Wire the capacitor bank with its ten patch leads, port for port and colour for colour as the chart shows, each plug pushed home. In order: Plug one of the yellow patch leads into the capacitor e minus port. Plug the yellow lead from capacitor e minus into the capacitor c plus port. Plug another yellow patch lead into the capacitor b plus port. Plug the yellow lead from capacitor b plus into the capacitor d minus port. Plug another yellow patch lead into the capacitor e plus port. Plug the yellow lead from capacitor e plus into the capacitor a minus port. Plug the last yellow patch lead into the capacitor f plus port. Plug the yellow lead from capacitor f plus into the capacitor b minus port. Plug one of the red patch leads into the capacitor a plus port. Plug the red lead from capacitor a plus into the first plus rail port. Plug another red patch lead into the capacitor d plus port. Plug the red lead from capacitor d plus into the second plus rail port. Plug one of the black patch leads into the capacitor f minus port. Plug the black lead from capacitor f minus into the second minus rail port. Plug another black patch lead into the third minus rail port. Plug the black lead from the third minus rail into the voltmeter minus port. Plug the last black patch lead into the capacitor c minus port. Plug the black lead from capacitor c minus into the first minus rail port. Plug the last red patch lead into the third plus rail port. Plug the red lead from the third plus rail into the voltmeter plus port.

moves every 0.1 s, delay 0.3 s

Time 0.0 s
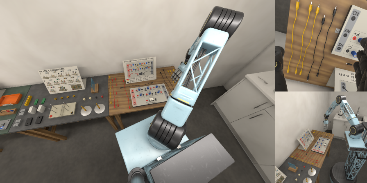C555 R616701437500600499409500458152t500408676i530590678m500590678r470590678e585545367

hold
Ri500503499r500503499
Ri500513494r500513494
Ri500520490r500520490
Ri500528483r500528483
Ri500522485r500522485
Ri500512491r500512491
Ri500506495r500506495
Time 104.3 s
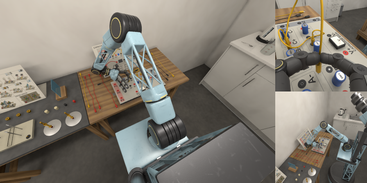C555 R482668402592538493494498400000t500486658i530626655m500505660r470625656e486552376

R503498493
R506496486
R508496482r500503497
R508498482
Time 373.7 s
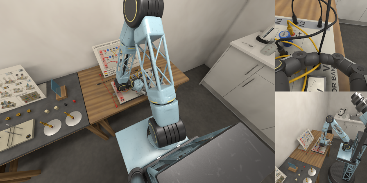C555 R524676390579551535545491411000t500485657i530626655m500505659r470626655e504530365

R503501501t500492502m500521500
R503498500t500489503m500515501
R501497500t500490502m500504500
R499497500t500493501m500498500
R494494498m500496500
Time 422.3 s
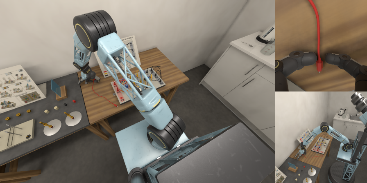C555 R391691412493598517400493501012t500481657i530624657m500516660r470625657e461542349

Rt500503501m500495500
Rt500503501m500495500
Rt500504501m500495500
Rt500504500m500495500
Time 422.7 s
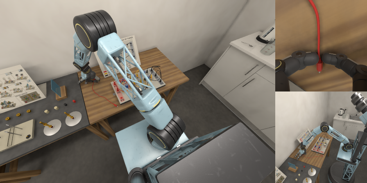C555 R391691412493598517400493501004t500484657i530624657m500511660r470625657e461542349

R500499499t500504500m500495499
R500493499t500500499m500498499
R500482499t500506496i500497503m500489493r500498502
R500470498t500511493i500493506m500481487r500494505
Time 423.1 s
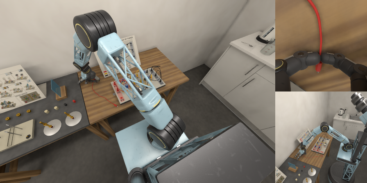C555 R391691412493598517400493501000t500486658i530624657m500508661r470625657e461542349

R501468497t500508495m500486491r500492507
R500474497i500492506r500492506
R500484498i500492506m500487492r500492506
R499492499i500492506r500492506
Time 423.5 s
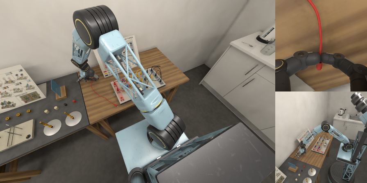C555 R391682412493598518400492501000t500487658i530620661m500507661r470621660e464538347

Ri500492505r500492505
Ri500492505r500492505
Ri500492505
Ri500514490r500513490
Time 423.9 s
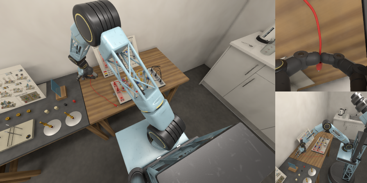C555 R391676411493598518400492501000t500487658i530610669m500507661r470610669e467534345

Ri500514490r500514490
Ri500514490r500514490
Ri500511491r500510491
Rr500507494
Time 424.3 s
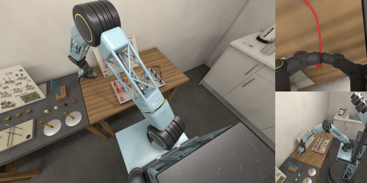C555 R391676411493598518400493501000t500487658i530615665m500507661r470615664e467534345

Rr500504496
Rr500505495
hold
hold
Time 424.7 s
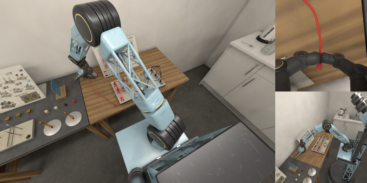C555 R391677411493598518400493501000t500487658i530625657m500507661r470623658e467534345

hold
R501492499500497499500
R501483499499493499500
R501468498498488500500
R502457497497484499500
R502444494497479499500
R501436492497475498500
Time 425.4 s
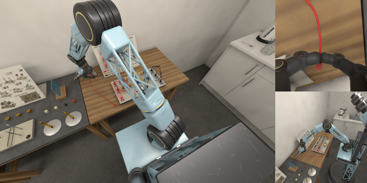C555 R391673411493598517400493497000t500487658i530626656m500507661r470624658e469532345

R500433490498471498500
R498434487499469499500
R497436484501468500500
R497438483502467502500
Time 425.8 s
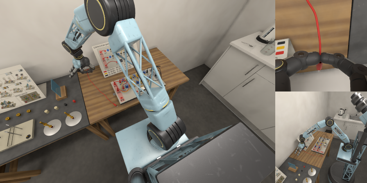C555 R391652408490599511405494468000t500487658i530626656m500507661r470624658e481524344

R497441481502466503500
R496444481502466503500
R495449481501466502500
R495454481500467500500e509495497
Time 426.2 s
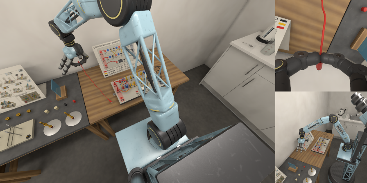C555 R390625402486599507430495429000t500487658i530626656m500507661r470624658e492516340

R495460483499469499500
R495464483499470498500
R497471483499469497500
R501479482500469495500
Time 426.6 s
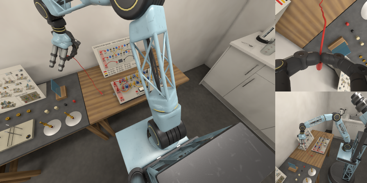C555 R388604394481598501471496404000t500487658i530626656m500507661r470624658e500512337

R506494482500473495500
R511509483501477495500
R516521487501482495500
R518527488501486495500
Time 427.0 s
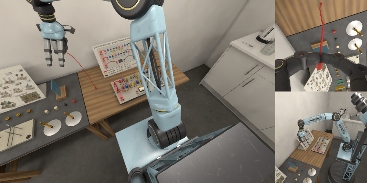C555 R388591385487599493520496402000t500487658i530626656m500507661r470624658e500513338

R520529488502488494500
R523527488503488493500
R526517489504490491500
R529508490506493489500
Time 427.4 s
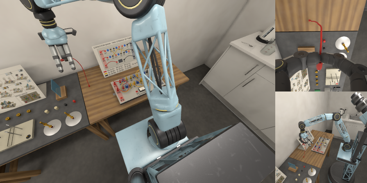C555 R394600380496600493544495410000t500487658i530626656m500507661r470624658e502512338

R538506489508494487500
R549510487510494484500
R559515486511494483500
R563521485512493483500
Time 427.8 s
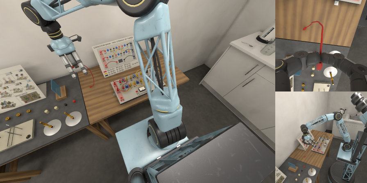C556 R404606376507600498554495416000t500487658i530626656m500507661r470624658e503510334

R564528485512493483500
R562533486512493484500
R559538487513494484500
R556541488513494485500
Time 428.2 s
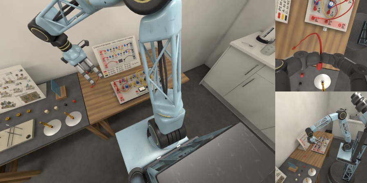C555 R428613371528595515561494421000t500487658i530626656m500507661r470624658e508503321

R552547489514494485500
R547551491514494485500
R535549493514495486500
R525545495512496488500
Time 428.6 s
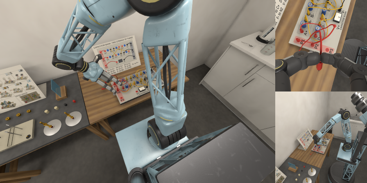C555 R456630365547580537568494427000t500487658i530626656m500507661r470624658e508501314

R519542497511496490500
R513540498511497491500
R508538499510497492500
R504534500509498493500
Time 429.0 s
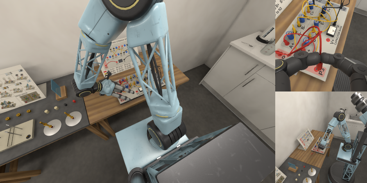C555 R469647363556564552572494431000t500487658i530626656m500507661r470624658e496507324

R503526500507498494500e462535521
R501517500505499496500
R501508500
hold
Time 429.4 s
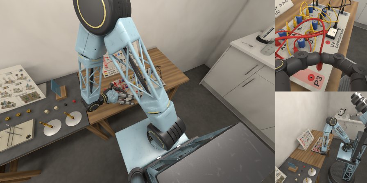C555 R473664363561547564574495433000t500487658i530626656m500507661r470624658e471526338

hold
R500500500
R499500500
R494500500
